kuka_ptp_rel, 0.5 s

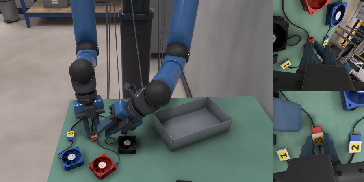R joints -9 5 108 3 -98 -12, 504 -136 15, 24 10 -97, 37 -93 0, 23. L joints -17 22 82 44 -89 33, 546 -88 68, -1 -73 -69, 19 -68 71, 23. Torso joints 687. Camera 1093 20 631, -80 -1 -60, -2 100 1

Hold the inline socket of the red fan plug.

R: PTP_REL {A1 2.11, A2 0.64, A3 0.74, A4 3.95, A5 -1.89, A6 -0.14}
R: GRIP(0.0)
L: PTP_REL {A1 -0.32, A2 -0.06, A3 -0.15, A4 -0.09, A5 0.37, A6 0.06}
